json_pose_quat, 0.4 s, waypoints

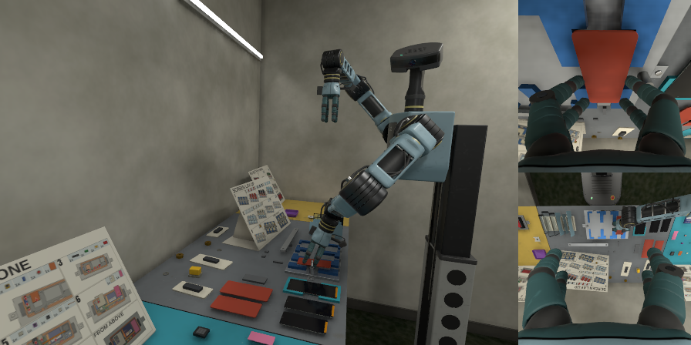R 347 30 573, 0 0 -100, 0 100 0, 112, tips 19 -66 131, 19 66 131, -19 66 131, -19 -66 131. L 380 138 39, 36 0 -93, 0 100 0, 53, tips 19 34 131, 19 -35 131, -19 -31 131, -19 31 131. Base. Camera 264 1170 521, 30 -94 -15, -95 -31 2
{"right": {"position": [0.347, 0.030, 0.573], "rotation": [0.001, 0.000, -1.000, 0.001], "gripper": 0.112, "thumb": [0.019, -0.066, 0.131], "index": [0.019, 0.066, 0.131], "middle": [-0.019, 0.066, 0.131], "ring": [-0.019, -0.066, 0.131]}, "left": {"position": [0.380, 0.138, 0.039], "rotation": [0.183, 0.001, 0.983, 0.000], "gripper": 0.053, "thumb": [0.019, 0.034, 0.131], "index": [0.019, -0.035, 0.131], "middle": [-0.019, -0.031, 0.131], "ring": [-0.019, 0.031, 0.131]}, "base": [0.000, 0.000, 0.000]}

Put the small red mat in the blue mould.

{"right": {"position": [0.348, 0.030, 0.573]}, "left": {"position": [0.381, 0.136, 0.033], "rotation": [0.184, 0.002, 0.983, 0.000], "gripper": 0.038, "thumb": [0.019, 0.033, 0.131], "index": [0.019, -0.031, 0.131]}}
